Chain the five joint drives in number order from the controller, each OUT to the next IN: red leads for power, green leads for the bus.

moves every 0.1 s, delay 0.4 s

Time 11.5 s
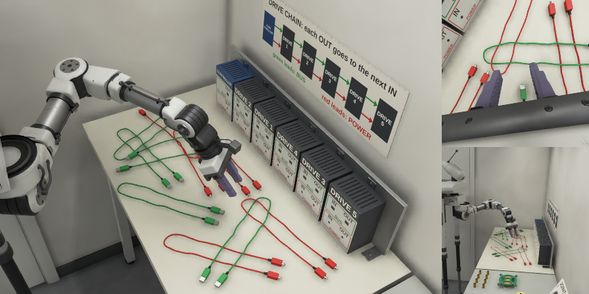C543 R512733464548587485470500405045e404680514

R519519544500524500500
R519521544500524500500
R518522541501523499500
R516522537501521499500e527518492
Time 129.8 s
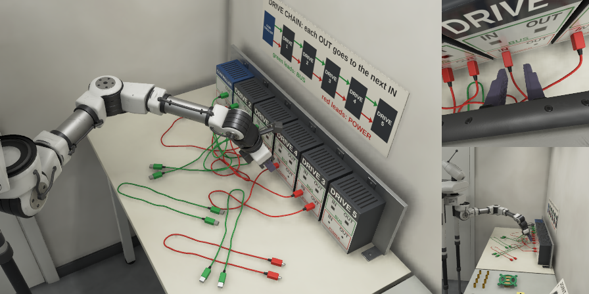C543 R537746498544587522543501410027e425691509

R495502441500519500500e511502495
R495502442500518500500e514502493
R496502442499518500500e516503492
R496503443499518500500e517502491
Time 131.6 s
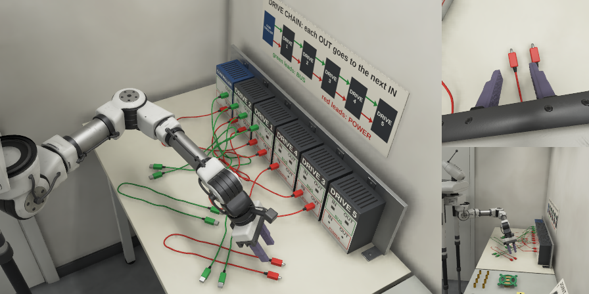C543 R532753428547587484468500405044e441695501

R509514498
R507513499
R505510499500501500500
R503507499
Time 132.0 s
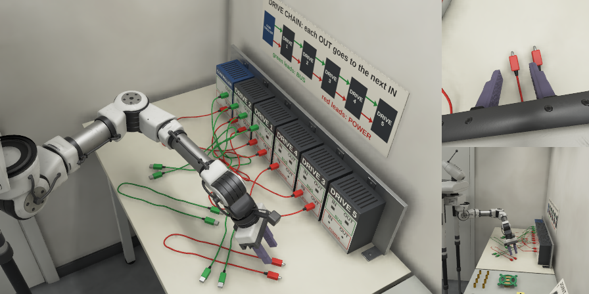C543 R534755427547587484467500405044e443696499

hold
R500501500
hold
hold
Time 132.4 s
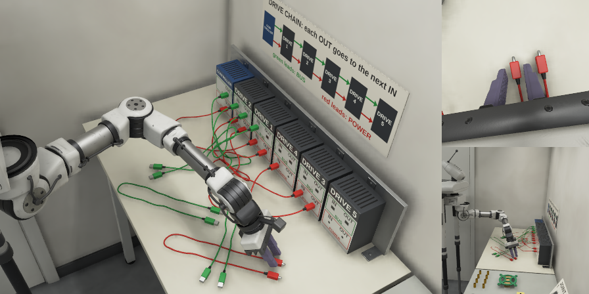C543 R537760427547587484467500406027e445700498

hold
R500500500500500500473
hold
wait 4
R500496500
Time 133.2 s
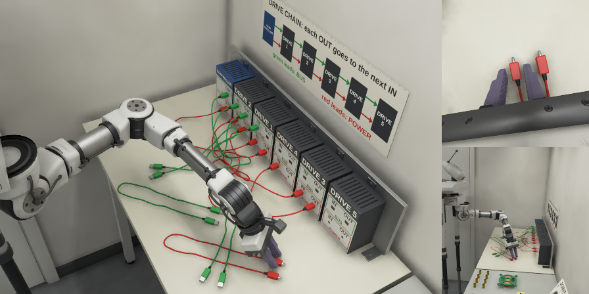C543 R538761427547587483466500406027e445700497

R500489500500499500500e501491500
R503479502500496500500e500485501
R507470506500492500500e504481498
R514468511500484500500
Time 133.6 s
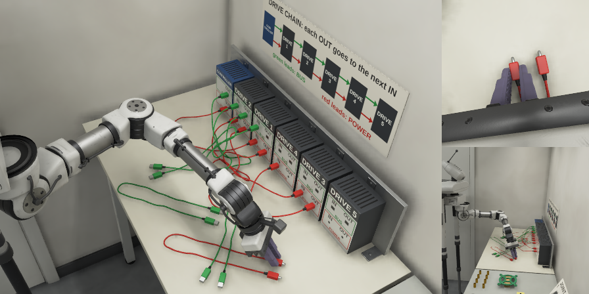C543 R538761427547587483466500406014e445700497

R521475516500476500500
R528484521500469500500
R531495524500465500500e522491479
R532503524500465500500
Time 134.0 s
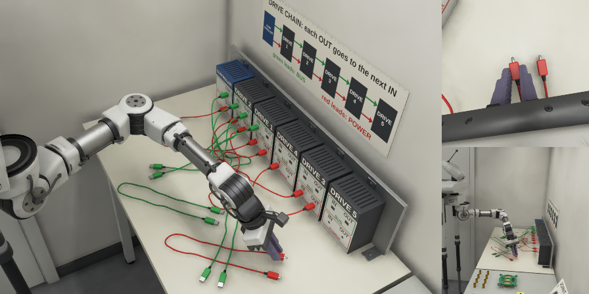C543 R539756427547587485470500405014e446695497

R532506524500468500500
R530508522500475500500
R528510518500484500500
R524511514500492500500e513506484
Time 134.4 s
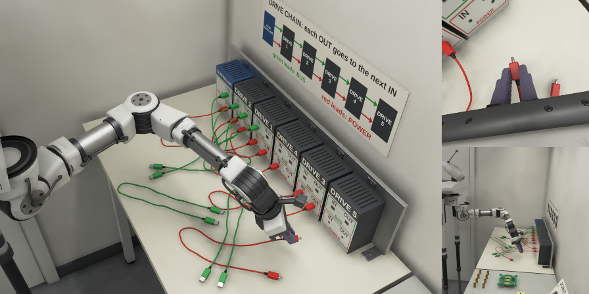C543 R549747436549587505511500401014e452691491

R518510510e509505489
R511507507501499499500e504502495
hold
R502500501
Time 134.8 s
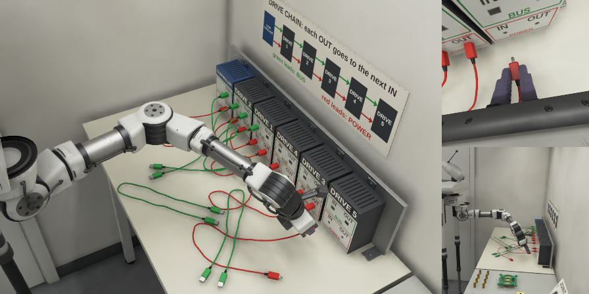C543 R560749444545587521543500410014e461693482

hold
hold
R504500502500500501500
R508499505500501502500
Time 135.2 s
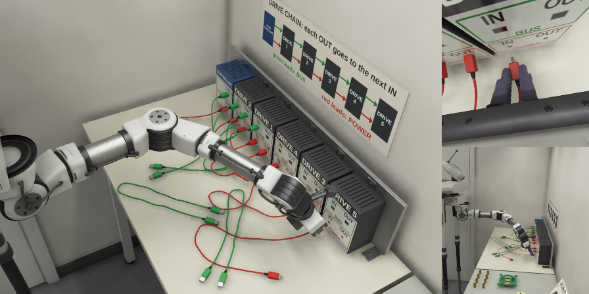C543 R566753448544587524548500412014e463694479

R509499505
R507500504
R506500504
R506500504
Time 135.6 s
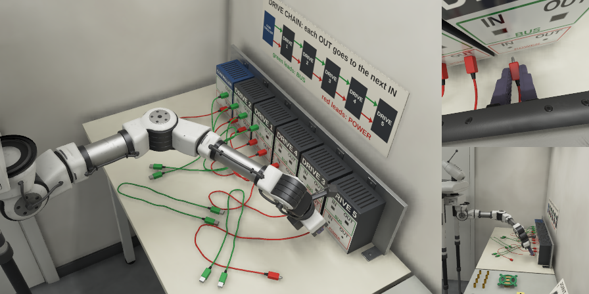C543 R567753448544587524548501412014e464694478

R507500503
R508500504
R509500505
R510501505
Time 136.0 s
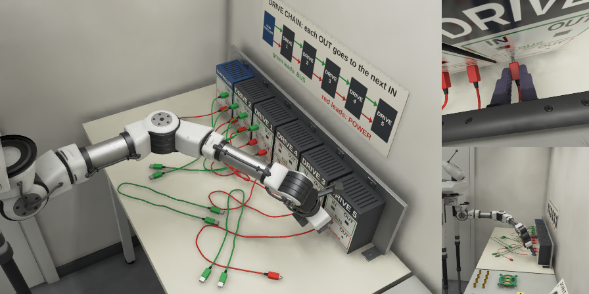C543 R570752450542587524547501412014e465694476

R510501505501500498500
hold
hold
hold
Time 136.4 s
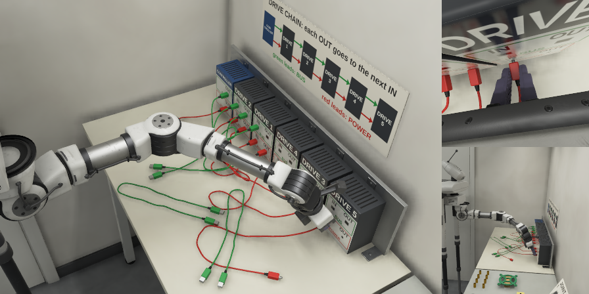C543 R571752450541588523547502412014e466695475

hold
R502500501
R499500500
R498500499
hold
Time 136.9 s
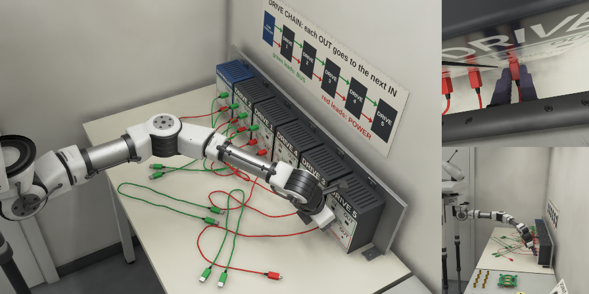C543 R572752451541588524547502412014e467695474

hold
R500500500
R500500500500500500513
hold
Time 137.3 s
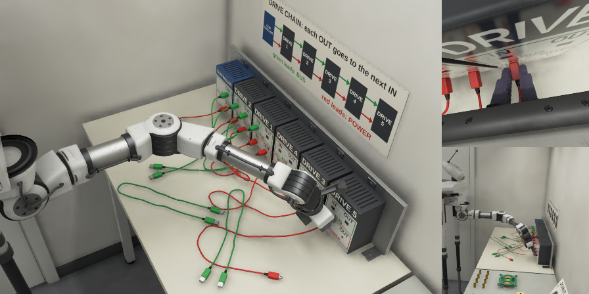C543 R572752451543587524547502412014e466695475

hold
hold
hold
R501499500
Re501496499
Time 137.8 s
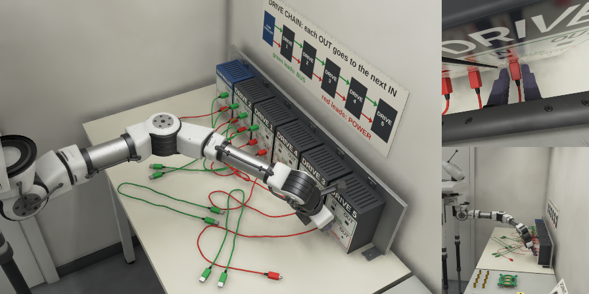C543 R572753451543587524547502412027e466695475

hold
hold
hold
R495495498
R490488495
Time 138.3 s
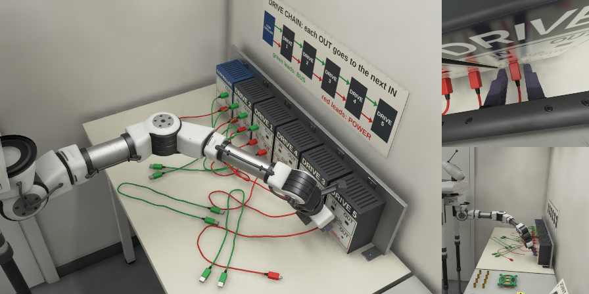C543 R572752451543587524547501412027e466695475

R483483489500503500500
R477483484500507500500
R468489477500513500500e482491523
R462495472500519500517e479493526
R458500467500523500500e479497525
